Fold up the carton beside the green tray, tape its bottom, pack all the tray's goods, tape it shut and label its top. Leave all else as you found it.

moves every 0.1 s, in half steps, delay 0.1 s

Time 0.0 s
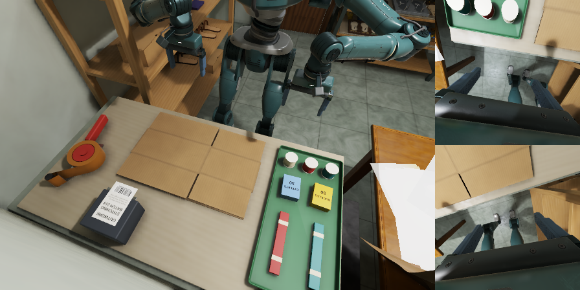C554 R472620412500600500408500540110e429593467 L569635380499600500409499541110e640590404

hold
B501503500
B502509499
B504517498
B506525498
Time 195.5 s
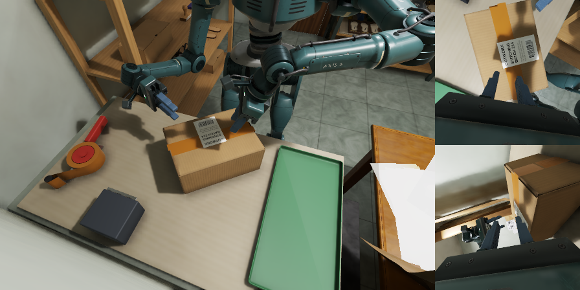C554 R465623364574520436489598517043e471636454 L513620351462593504511500599044e608562358

R473460496 L558456505
R473462496 L558458505502500499500
R474464493 L555462505
R485478495 L534476504
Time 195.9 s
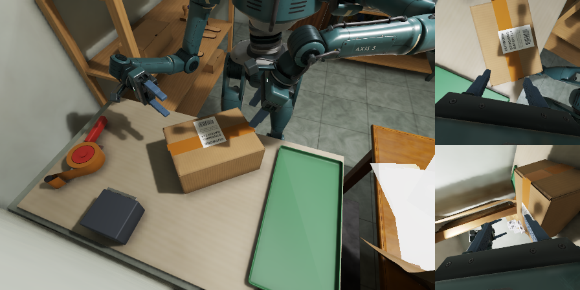C554 R459615363574520436489598517070e465633450 L525611353462593504511500599070e621557360

R494492499 L513492501
L500500500
hold
hold
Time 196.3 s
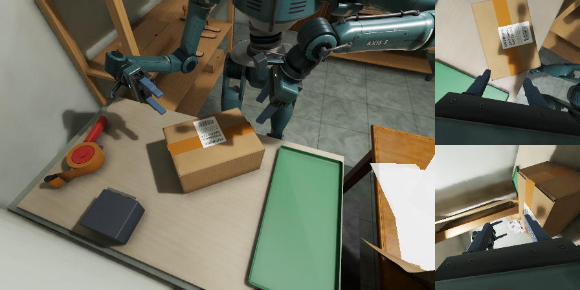C554 R459614363574520436489598517070e464633449 L527609353463593504511500599070e622556361

hold
hold
hold
hold
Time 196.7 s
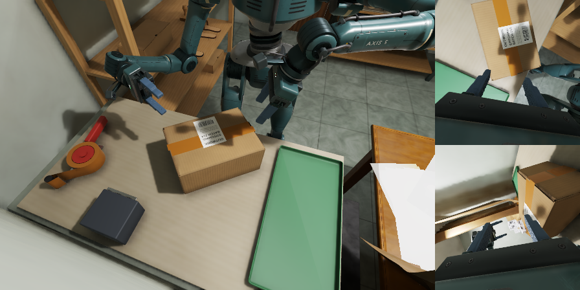C554 R459614363574519436489598517070e464633449 L527609353463593504511500599070e622556361

hold
hold
hold
hold
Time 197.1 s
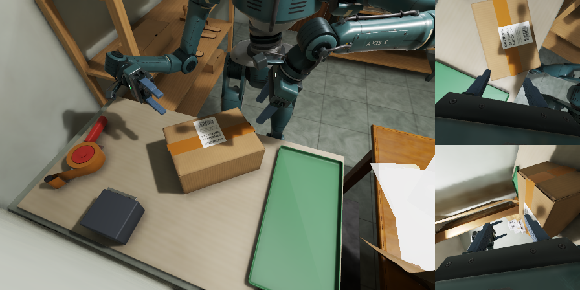C554 R459614363574519436489598517070e464633449 L527609353463593504511500599070e622556361

done
